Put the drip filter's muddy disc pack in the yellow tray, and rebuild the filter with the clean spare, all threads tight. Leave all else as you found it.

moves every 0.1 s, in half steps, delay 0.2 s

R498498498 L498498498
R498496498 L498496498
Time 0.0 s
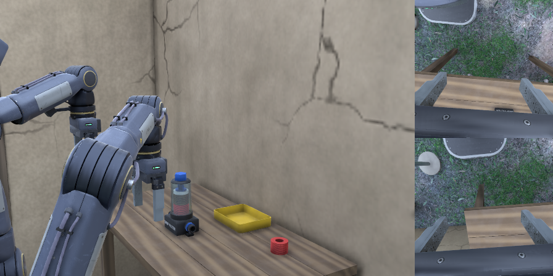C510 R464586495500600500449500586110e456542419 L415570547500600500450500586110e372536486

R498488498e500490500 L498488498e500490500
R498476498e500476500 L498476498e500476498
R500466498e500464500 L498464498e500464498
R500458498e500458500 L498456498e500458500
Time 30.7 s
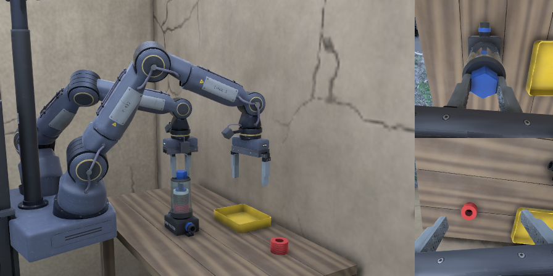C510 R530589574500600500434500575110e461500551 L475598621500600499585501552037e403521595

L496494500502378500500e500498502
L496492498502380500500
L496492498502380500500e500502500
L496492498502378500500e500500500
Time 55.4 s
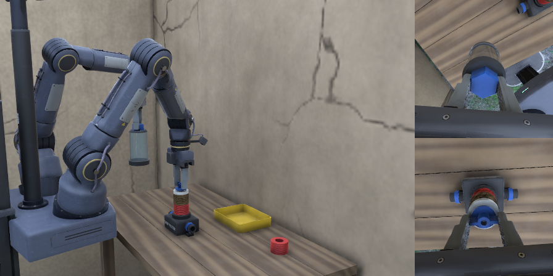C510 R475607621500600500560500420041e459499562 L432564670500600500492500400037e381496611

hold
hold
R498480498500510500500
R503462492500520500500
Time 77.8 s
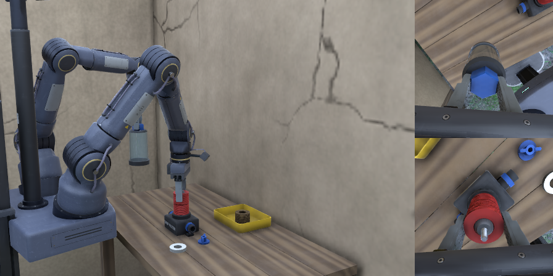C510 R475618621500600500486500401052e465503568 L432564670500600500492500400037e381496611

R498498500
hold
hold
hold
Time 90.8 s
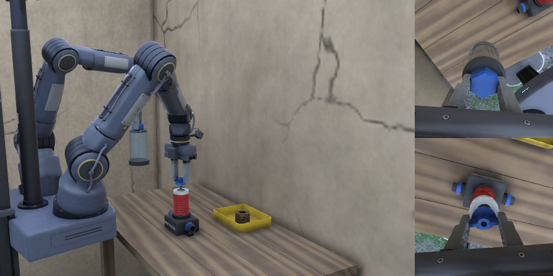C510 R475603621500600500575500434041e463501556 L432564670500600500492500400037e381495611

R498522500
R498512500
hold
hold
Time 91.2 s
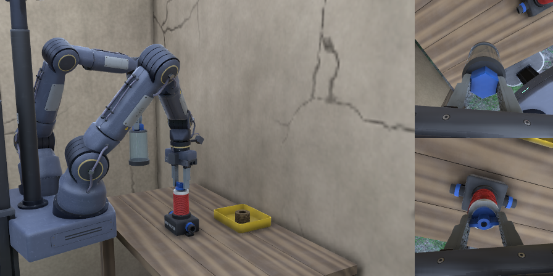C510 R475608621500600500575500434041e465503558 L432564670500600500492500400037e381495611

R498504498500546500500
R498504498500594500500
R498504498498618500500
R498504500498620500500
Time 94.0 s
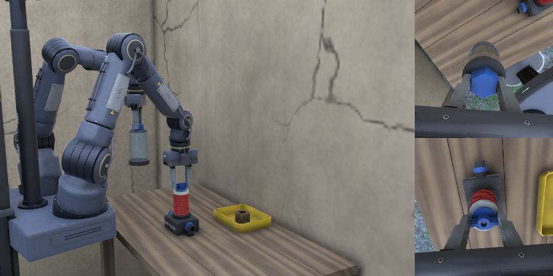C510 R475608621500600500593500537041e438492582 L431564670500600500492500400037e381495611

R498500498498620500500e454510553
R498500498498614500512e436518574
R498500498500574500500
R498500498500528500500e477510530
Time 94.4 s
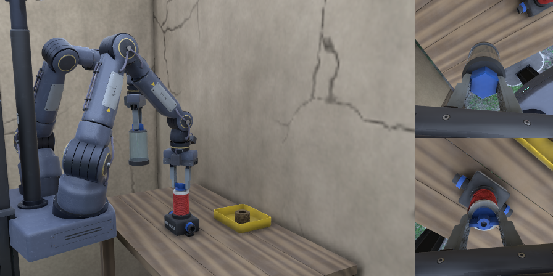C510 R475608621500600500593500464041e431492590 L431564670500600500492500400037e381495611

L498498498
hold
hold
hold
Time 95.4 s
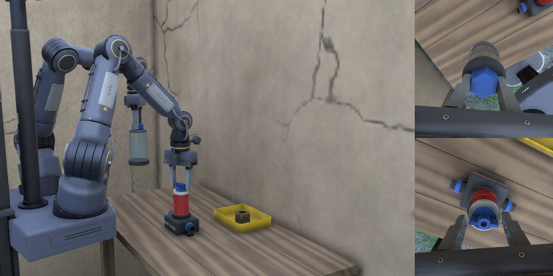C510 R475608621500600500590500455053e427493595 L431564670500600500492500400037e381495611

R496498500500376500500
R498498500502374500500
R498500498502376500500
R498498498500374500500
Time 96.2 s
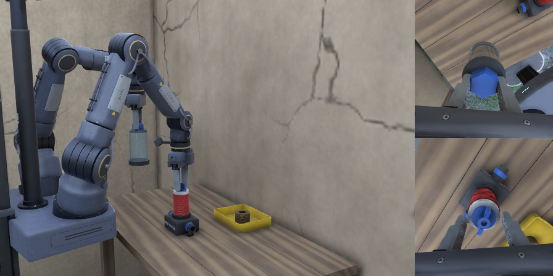C510 R475608621500600500523500597053e442492579 L431564670500600500492500400037e381495611

R498498500500376500500
R496498500500374500500
R496498500500376500500
R498498500500374500500
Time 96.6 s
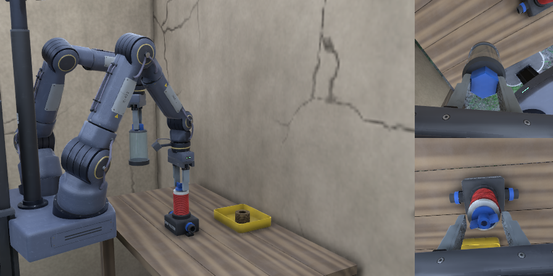C510 R475608621500600500439500579053e447493574 L431564670500600500492500400037e381495611

R498498500500376500500
R498500500500376500500
R498500500500374500500
R498500498500374500500
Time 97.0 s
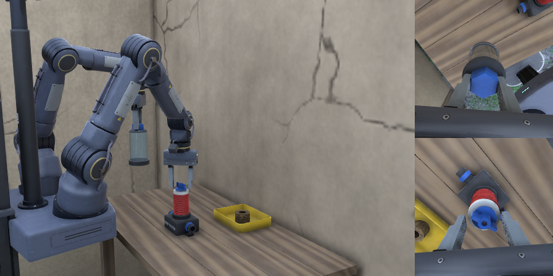C510 R475608621500600500400500502053e452495569 L431564670500600500492500400037e381495611

R498498498500376500500
R498498500500376500500
R498498500500376500500
R498498500502376500500
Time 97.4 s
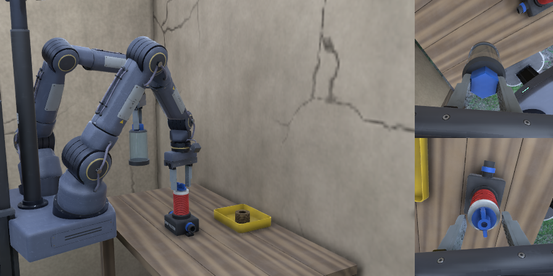C510 R475608621500600500437500423053e457497566 L431564670500600500492500400037e381495611

R498498500502374500500
R496500500500374500500
R496500500500384500480
R498498500500422500500
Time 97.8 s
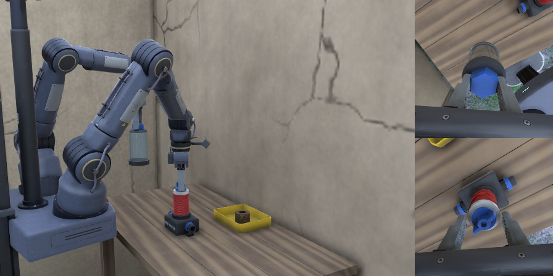C510 R475608621500600500521500402053e461499562 L431564670500600500492500400037e381495611

R498498500
hold
hold
hold
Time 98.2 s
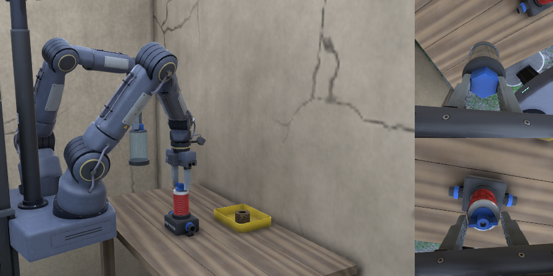C510 R475608621500600500569500428043e463501560 L432564670500600500492500400037e381495611

hold
hold
R498500500500550500500
R498500500500600500500
R498500500500622500500
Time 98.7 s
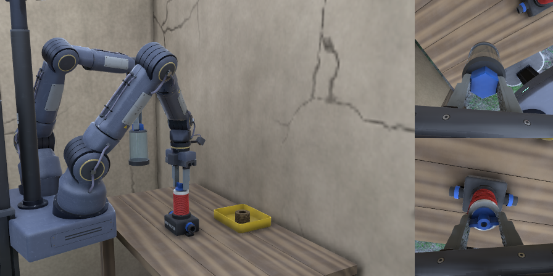C510 R475608621500600500567500426041e463501560 L431564670500600500492500400037e381495611

R498500500500626500500
R498500500500626500500
R498500500500624500500
R498500500498628500500
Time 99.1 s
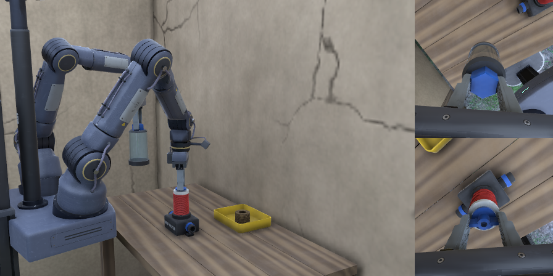C510 R475608621499600500487500401041e460499563 L431564670500600500492500400037e381495611

R498500500498628500500
R498500500498624500500
R498500500498626500500
R498500500498626500500
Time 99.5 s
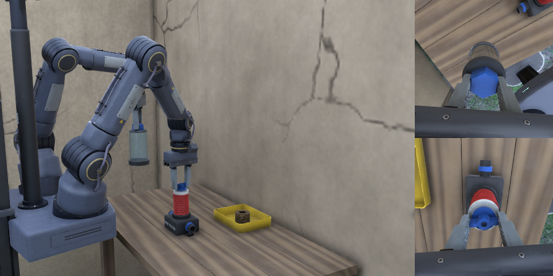C510 R475608621500600501421500439041e456496566 L431564670500600500492500400037e381495611

R498500500498626500500
R500500500500626500500
R500500500500624500500
R500500500500626502500
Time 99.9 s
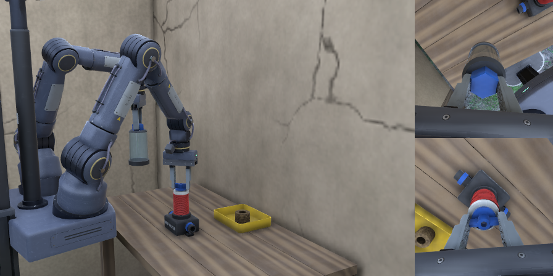C510 R475608621500600501406500534041e451494570 L431564670500600500492500400037e381495611

R500500500500624502500
R500500500500624500500
R500500500500624500500
R500500500500626500500
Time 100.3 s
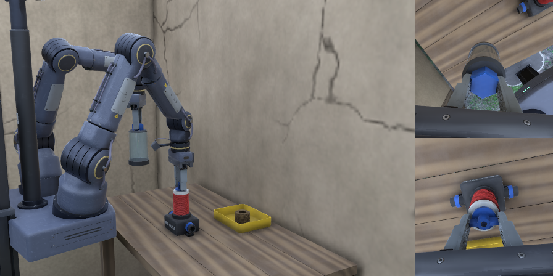C510 R475608621500600500469500595041e447493574 L431564670500600500492500400037e381495611

R500500500500626500500
R500500500500626500500e466498537
R500500498500624500500
R500500498500626500500
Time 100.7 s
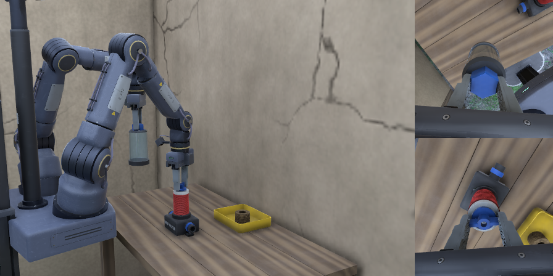C510 R475608621500600500555500584041e441492580 L431564670500600500492500400037e381495611

R500500498500624500500
R500500498500624500500
R500500498498626500500
R500500498498626500500
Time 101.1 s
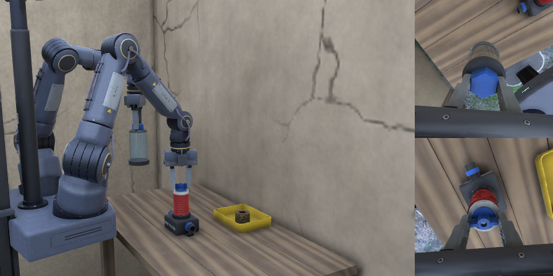C510 R475608621500600500600500510041e434492587 L431564670500600500492500400037e381496611

R500500498500618500512
R500500498500576500500e468514539
R500500498498530500500
hold
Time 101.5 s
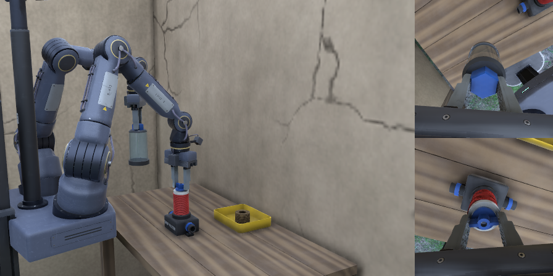C510 R475608621500600500573500432041e426494596 L431564671500600500492500400037e381496611

hold
hold
R496498500
hold
hold
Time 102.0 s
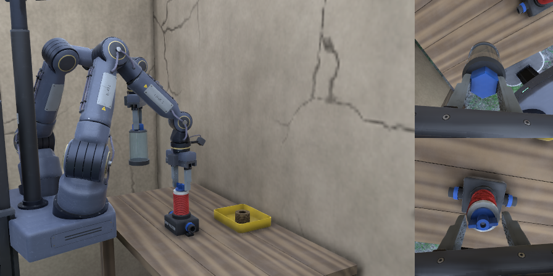C510 R475609621500600499569500428053e423495600 L431564670500600500492500400037e381496611

hold
R498500498500450500500
R498500498500400500500
R498498498502376500500
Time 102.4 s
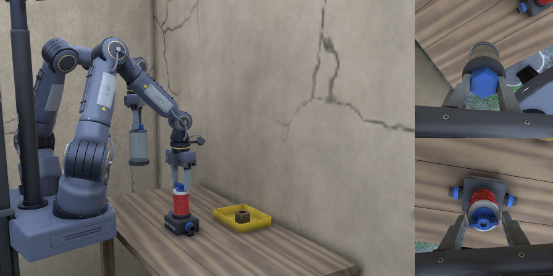C510 R475608621500600499571499430053e423495599 L431564670500600500492500400037e381496611

R498498500502376502500
R498498500500374500500
R498498500500378500500
R498498500500374500500
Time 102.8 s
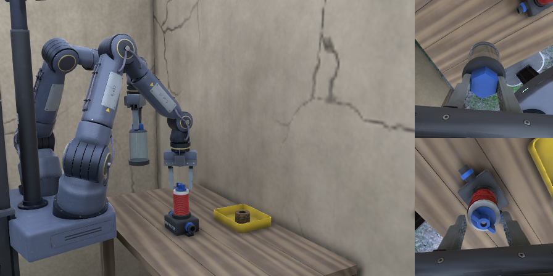C510 R475609621500600500600500509053e431493591 L431564670500600500492500400037e381496611

R498498500500374500500
R498498500500374500500
R498498500500374500500
R498500500500376500500
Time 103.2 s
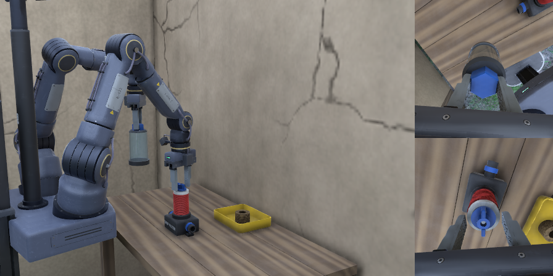C510 R475608621500600500554500584053e438492583 L431564670500600500492500400037e381496611

R498500498500378500500
R498498498500376502500
R498498500500376502500
R498498500500376500500
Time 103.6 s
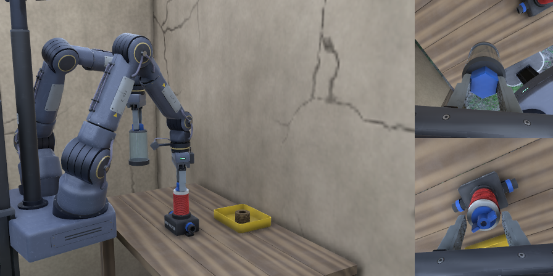C510 R475609621500600500468500595053e444493577 L431564670500600500492500400037e381496611

R496500500500374500500
R496498500500376500500
R498498500500374500500
R498498500502374500500
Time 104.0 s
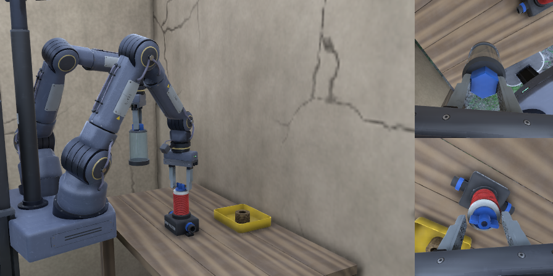C510 R475609621500600500406500535053e450494572 L431564670500600500492500400037e381496611

R498500500502374500500
R498500500500378500500
R498498500500374500500
R498498500500374500500
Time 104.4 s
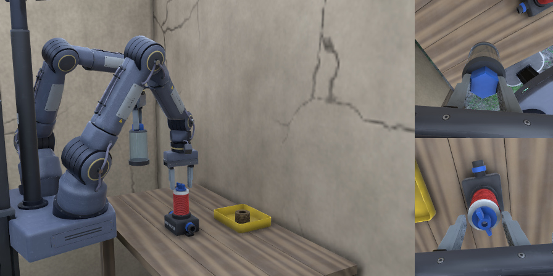C510 R475609621500600500414500449053e454496568 L431564670500600500492500400037e381496611

R498498500500374500500
R496500500500376500500
R498498500502374500500
R498498498502376500500
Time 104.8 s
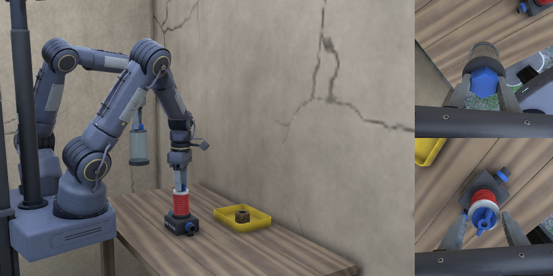C510 R475609621499600499487499401053e459498564 L431564670500600500492500400037e381496611

R498498498500382500480
R496500500500424500500
R498500502500468500500
hold
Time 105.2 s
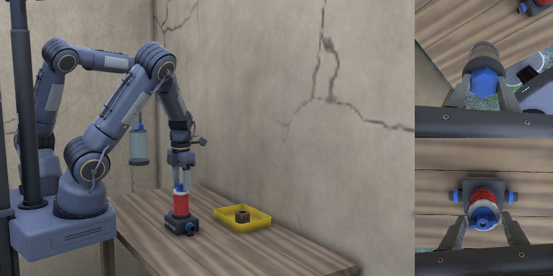C510 R475608621500600499565500424053e462501561 L432564670500600500492500400037e381496611

R498498500
hold
hold
hold
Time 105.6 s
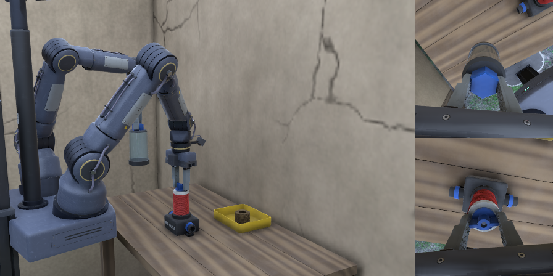C510 R475609621499600500570500428041e463502561 L431564670500600500492500400037e381496611

R498498498500548498490
R498498498500596498500
R498498498500618498500
R498498500498622498500
R498498500498620500500
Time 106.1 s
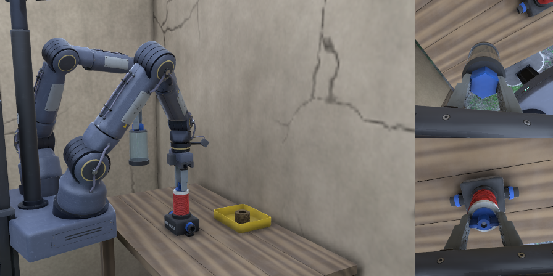C510 R475609621499600500533500406041e462500562 L431564670500600500492500400037e381496611

R498498500498620500500
R498498500498618500500
R498498500498620500500
R498498500498620500500
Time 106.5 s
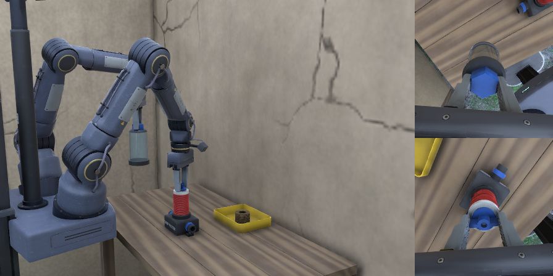C510 R475609621500600501450500413041e458498565 L431564670500600500492500400037e381496611

R498498500498622500500
R498498502498622502500
R498498502498622502500
R498498502500620502500
